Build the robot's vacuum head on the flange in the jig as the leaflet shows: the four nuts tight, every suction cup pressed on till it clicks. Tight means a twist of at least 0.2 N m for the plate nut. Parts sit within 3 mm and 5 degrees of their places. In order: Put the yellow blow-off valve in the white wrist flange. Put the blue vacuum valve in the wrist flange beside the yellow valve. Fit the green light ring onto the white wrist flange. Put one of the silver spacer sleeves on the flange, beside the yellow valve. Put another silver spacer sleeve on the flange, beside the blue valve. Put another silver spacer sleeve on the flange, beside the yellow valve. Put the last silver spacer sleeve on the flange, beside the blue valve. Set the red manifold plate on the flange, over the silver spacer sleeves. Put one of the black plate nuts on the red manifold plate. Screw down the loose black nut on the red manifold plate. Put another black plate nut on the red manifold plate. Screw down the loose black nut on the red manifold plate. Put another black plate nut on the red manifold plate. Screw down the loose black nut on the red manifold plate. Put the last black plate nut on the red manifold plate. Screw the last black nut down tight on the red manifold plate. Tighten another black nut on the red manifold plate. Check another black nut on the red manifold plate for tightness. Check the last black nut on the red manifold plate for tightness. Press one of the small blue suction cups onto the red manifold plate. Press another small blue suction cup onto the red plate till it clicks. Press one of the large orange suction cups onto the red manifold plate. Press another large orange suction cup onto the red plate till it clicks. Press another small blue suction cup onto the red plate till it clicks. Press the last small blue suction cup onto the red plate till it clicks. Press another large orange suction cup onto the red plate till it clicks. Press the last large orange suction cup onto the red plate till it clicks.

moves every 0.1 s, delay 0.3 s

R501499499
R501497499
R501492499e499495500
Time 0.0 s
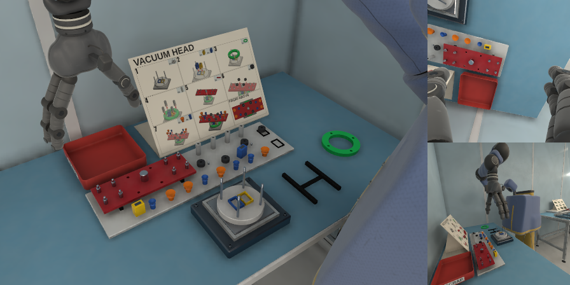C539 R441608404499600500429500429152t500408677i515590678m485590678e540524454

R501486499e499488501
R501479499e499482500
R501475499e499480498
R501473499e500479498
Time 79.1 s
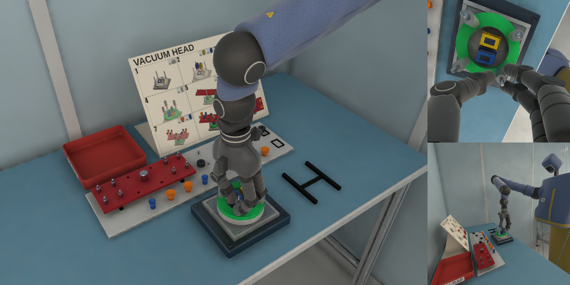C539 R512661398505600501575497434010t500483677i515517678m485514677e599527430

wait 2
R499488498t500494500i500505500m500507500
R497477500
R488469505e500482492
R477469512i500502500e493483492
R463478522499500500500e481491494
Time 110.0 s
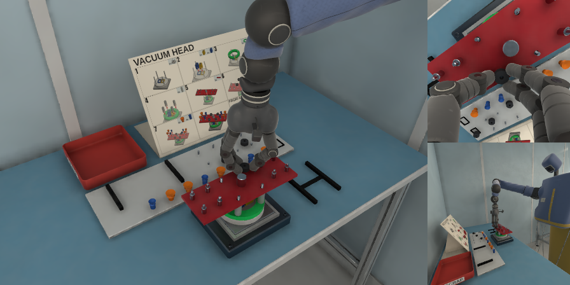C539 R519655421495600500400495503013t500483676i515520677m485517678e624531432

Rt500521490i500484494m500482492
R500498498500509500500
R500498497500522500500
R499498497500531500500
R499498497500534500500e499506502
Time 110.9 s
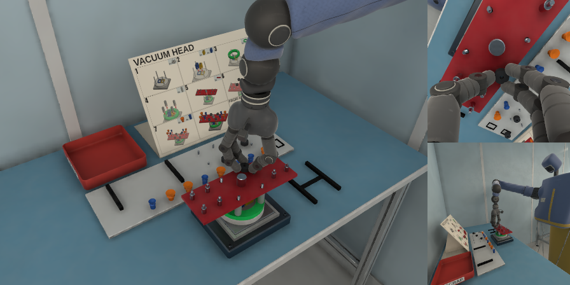C539 R519655421496600502412495547011t500484676i515519677m485514677e624534432

R498498498500525500500
R498498499500512500500
R499499499
hold
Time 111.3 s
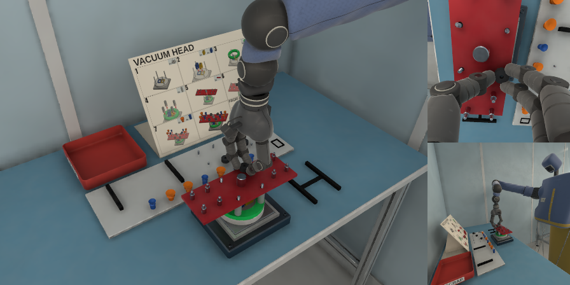C539 R519655420497600504444495583010t500484676i515518677m485514677e622535433

Ri500487495
R499498500500497500500t500510496i500494498m500493498
R499498501500493500500t500499500i500501500m500500501
R500498502501493500500t500499500i500502500m500502500e502498499
R500498501t500498500i500503500m500503500
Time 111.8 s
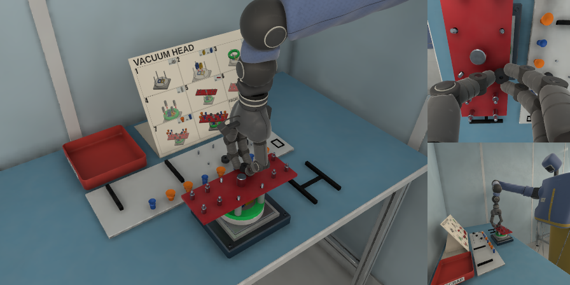C539 R519655420497600504448495586010t500484676i515517677m485514677e622536433

R499498500500499500500t500498500i500503500m500505500
Rt500496499i500505500m500507500
Rt500495499m500506500
Ri500502501
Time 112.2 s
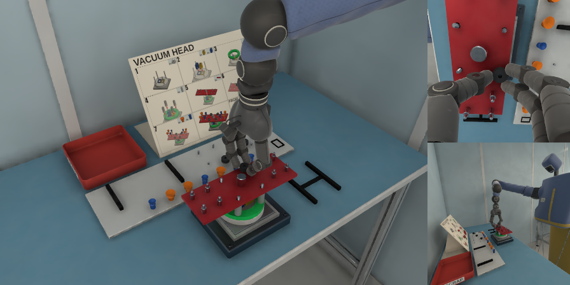C539 R519654421497600504442495581016t500480677i515520677m485516677e622535433

R500498498t500498501m500503501
Rt500500501
hold
hold
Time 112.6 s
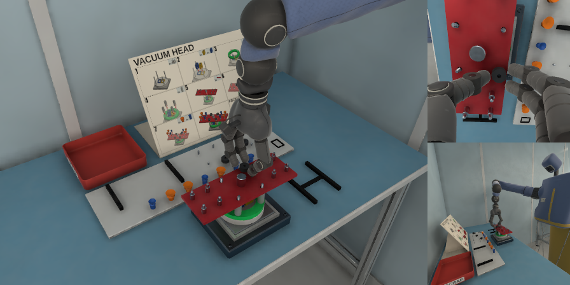C539 R519654421497600504442495581026t500474676i515524678m485522677e622535433

hold
R499488500500498500500t500502499i500498499m500498499
R498478504500495500500t500505499i500496499m500496499
R496479513500486500500t500502500i500499500m500498500
R494489522500476499500t500504499i500497499m500497499e498492497
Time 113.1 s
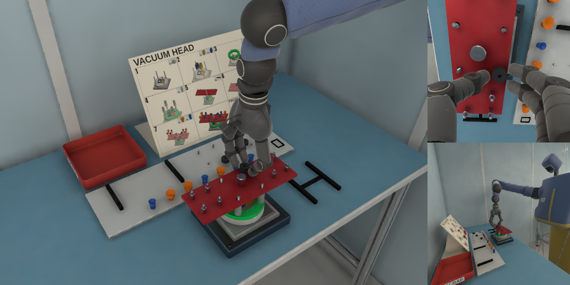C539 R519654421497600504441495581027t500474677i515524678m485524678e622535433

R492503531500469499500t500498501i500501501m500501501e495499500
R490514535500465499500e491506503
R490524536500464500500e489512505
R491528534501465500500t500499500m500501500e486513505
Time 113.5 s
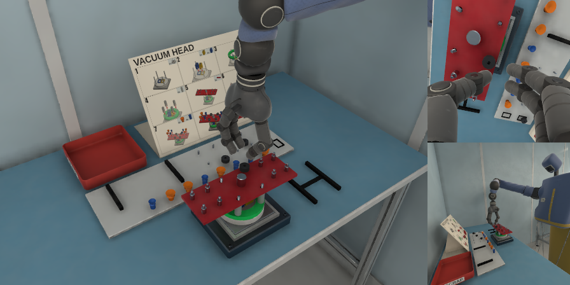C539 R517647429497600503422496563020t500478676i515521677m485521677e623531432

R492531533501466500500e483514505
R491532532501466500500e480514505
R491532530501468500500e479516505
R492532527501472500500e479515504
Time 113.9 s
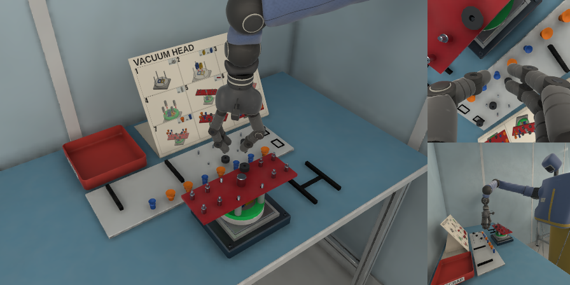C539 R513659445497600501401497515024t500476677i515523678m485522678e618534433

R494526521501478500500e482513503
R497518513501485500500
R499509505501493500500
R499502500
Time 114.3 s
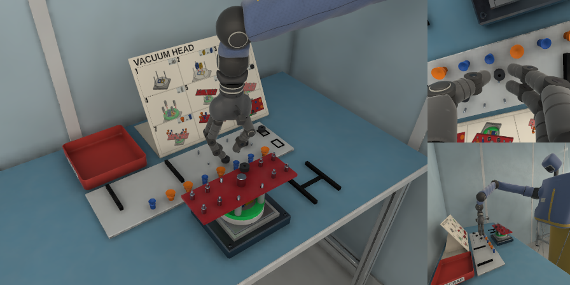C539 R509673458498600499405498470024t500476677i515523678m485523678e608539434

hold
hold
R499503499
R499508499
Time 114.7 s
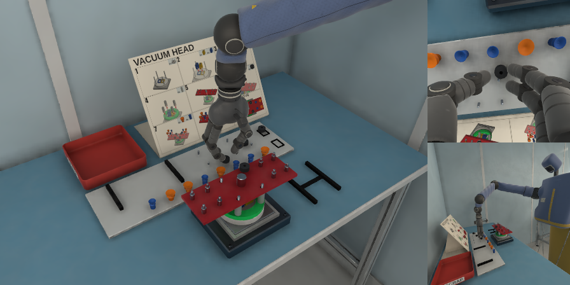C539 R509677460498600499408498461024t500476677i515523678m485523678e605541435

R499511499
R499511499t500504500i500495500m500495500
R500508498t500505500i500494500
R500504498t500505500i500494500m500494500
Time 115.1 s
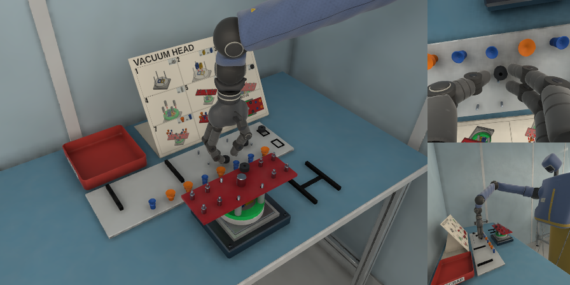C539 R509679460498600500408498461024t500476677i515523678m485523678e604543435

Rt500505500i500494500m500494500
Rt500501500i500494500m500494500
Rt500503499i500497499m500498499
Rt500506497i500496497m500496497
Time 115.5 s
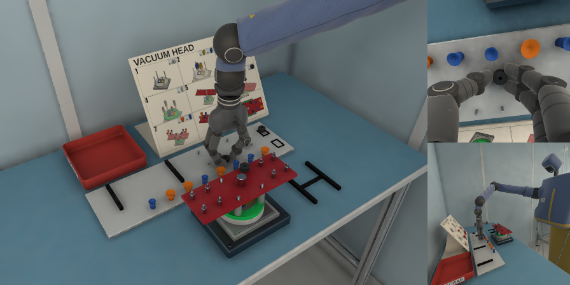C539 R509682460498600500408498461015t500480677i515517679m485518679e604545436

Rt500510496i500495497m500495497
hold
Ri500494498m500494498
hold
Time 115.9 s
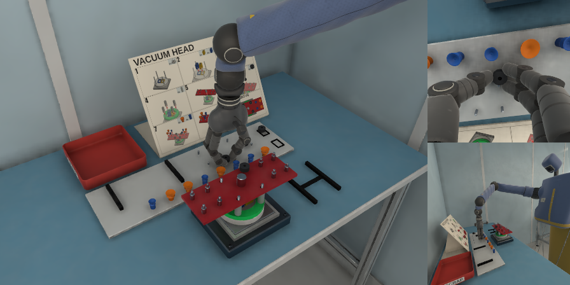C539 R509682460499600500408499461013t500481676i515515678m485516678e604545436

R499498498
R499489498499499501500
R500477496500497500500e503487497
R501463490500490500500e504476494
R500456483500481500500e505469491
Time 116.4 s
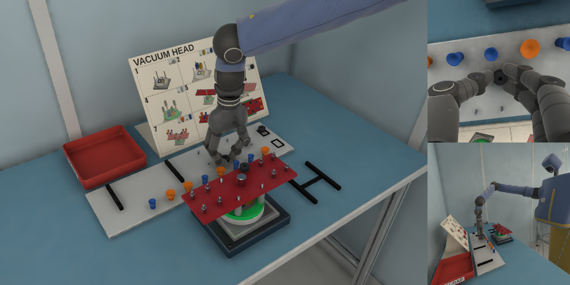C539 R508682460498600500408498461012t500481676i515515678m485516678e604545436

R501457476500472500500e505469490
R502462472500466500500e503469489
R502468469499463499500e501469488
R501473468499461499500e500475490
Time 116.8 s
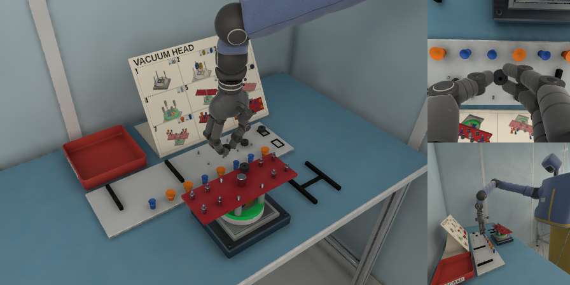C539 R509667456498600500418498443012t500481676i515515678m485516678e607535433

R501477466499460499500e505490496
R501479466499459500500
R502482465499458500500
R502483464500457499500
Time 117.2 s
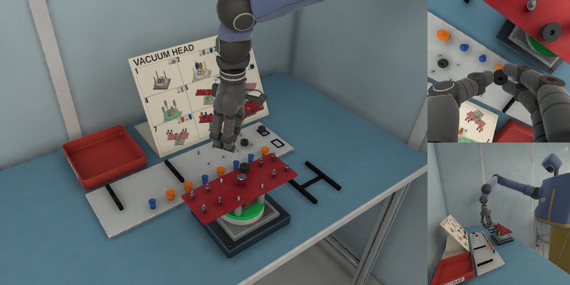C539 R510654442499600499461499408012t500481676i515515678m485516678e608522428

R502486464500457499500e495479489
R501489464499458500500e495480489
R501491464499457500500
R502492464499457499500
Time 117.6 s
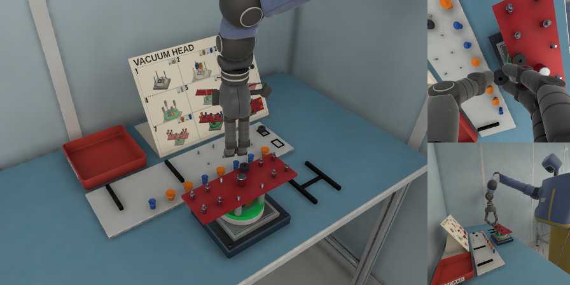C539 R511647428500600499524499403012t500481676i515515678m485516678e610515425

R502496464499457499500e492486491
R501499465499457500500e491487491
R501505466499459500500e490492495
R501510470499464500500e489498498
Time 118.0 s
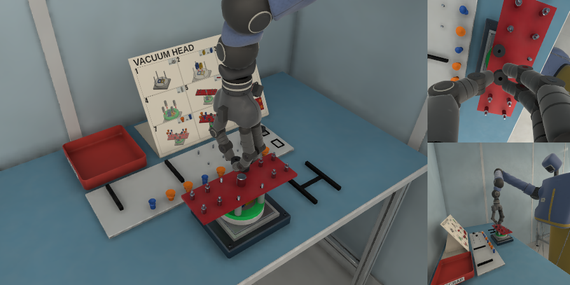C539 R512643413501600500577499437012t500481676i515515678m485516678e607506420

R501514480499476500500
R501514489499487500500
R500509495500494500500
R500503497
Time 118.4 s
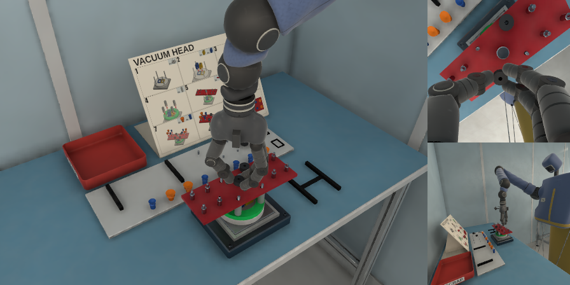C539 R512647399502600500599498489012t500481676i515515678m485516678e602501416

hold
hold
hold
hold
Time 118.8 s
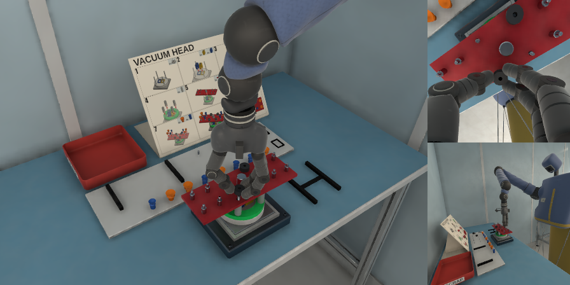C539 R513650398502600500600498497012t500481676i515515678m485516678e599503417

R500500498
R499502498
R499504498
R499504498501500501500
R500503498
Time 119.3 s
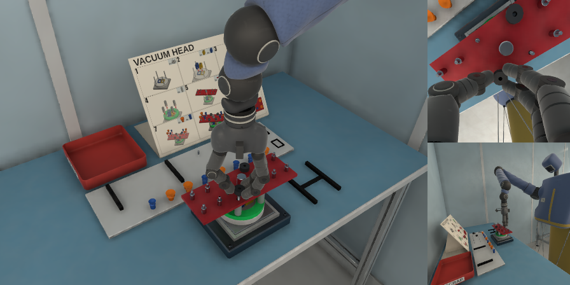C539 R513650397502600500600498497012t500481676i515515678m485516678e599503417

R500502498
R500503499
R499503499
R499502499
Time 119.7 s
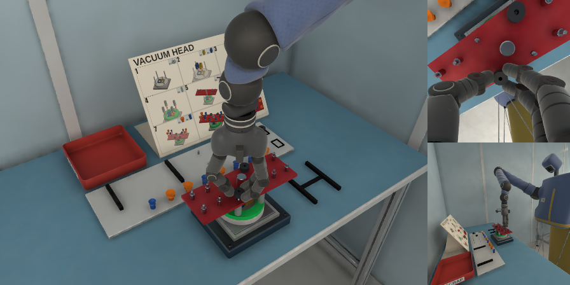C539 R512652397501600501600499497012t500482676i515515678m485516678e599504418

hold
R500499498
hold
hold
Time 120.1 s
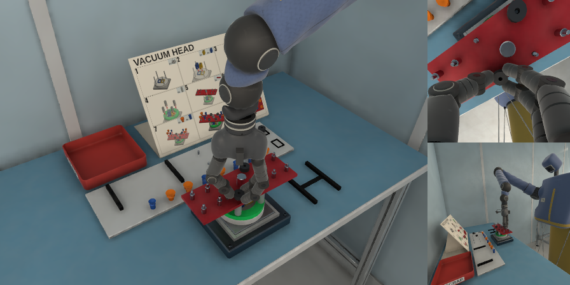C539 R512654397501600501600499497012t500481676i515515678m485516678e598505419

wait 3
R500499499500518500500
R500499499500538500500
R500499500500547500500e505512507
R500499499500548499500
R501499499501548499500
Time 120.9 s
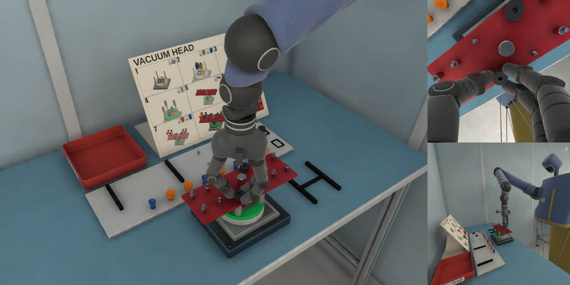C539 R512654397501600501599499487012t500481676i515515678m485516678e599506419

R501499499501548500500t500507498i500495499e508512507
R501499499500534500500t500503499i500498499m500497499
R500499498500514500500t500499500i500501500m500501500
Rt500499500i500502500m500502500
